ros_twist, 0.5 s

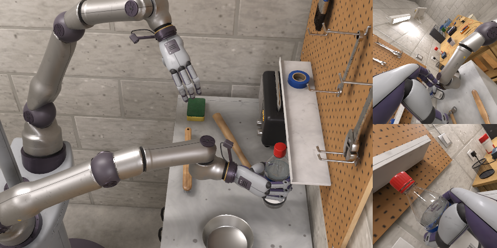R 855 -46 156, 86 47 -16, 48 -87 2, 45, tips 16 14 136, 25 78 137, 5 75 137, -15 83 134. L 538 99 340, 31 -7 -95, -38 90 -19, 78, tips 17 -4 137, 27 -99 138, 6 -99 138, -16 -99 134. Camera 643 -985 1313, -6 69 -72, 100 9 0

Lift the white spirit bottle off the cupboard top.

right_twist: {linear: {x: -0.185, y: 0.127, z: 0.039}, angular: {x: -0.09, y: -0.23, z: 0.29}}
right_gripper: {position: 0.031}
right_thumb: {thumb_x: 0.000, thumb_y: 0.000, thumb_z: 0.000}
right_index: {index_x: 0.000, index_y: 0.000, index_z: 0.000}
right_middle: {middle_x: 0.000, middle_y: 0.000, middle_z: 0.000}
right_ring: {ring_x: 0.000, ring_y: 0.000, ring_z: 0.000}
left_twist: {linear: {x: 0.000, y: 0.000, z: 0.000}, angular: {x: 0.00, y: 0.00, z: 0.00}}
left_gripper: {position: 0.057}
left_thumb: {thumb_x: 0.000, thumb_y: -0.027, thumb_z: -0.001}
left_index: {index_x: 0.000, index_y: 0.015, index_z: -0.002}
left_middle: {middle_x: 0.000, middle_y: 0.005, middle_z: -0.002}
left_ring: {ring_x: 0.000, ring_y: 0.003, ring_z: 0.000}
